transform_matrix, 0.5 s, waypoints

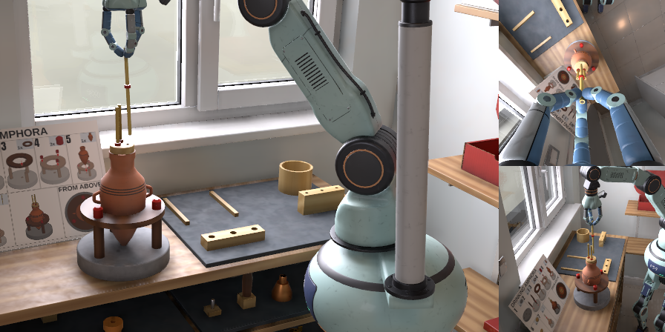R 513 -166 510, -2 1 -100, 51 86 0, 3, tips 0 -9 146, 8 5 146, -9 5 146. Base. Camera 166 1370 830, 4 -94 -35, -100 -6 4
matrix: -0.858 0.512 -0.022 0.513 0.512 0.859 0.010 -0.166 0.024 -0.002 -1.000 0.510; gripper: 0.003; thumb: 0.000 -0.009 0.146; index: 0.008 0.005 0.146; middle: -0.009 0.005 0.146
base: 0.000 0.000 0.000

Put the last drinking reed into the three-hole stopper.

matrix: -0.858 0.512 -0.022 0.519 0.512 0.859 0.010 -0.166 0.024 -0.002 -1.000 0.495; gripper: 0.000; thumb: 0.000 -0.002 0.142; index: -0.002 -0.001 0.140; middle: 0.000 0.000 0.140
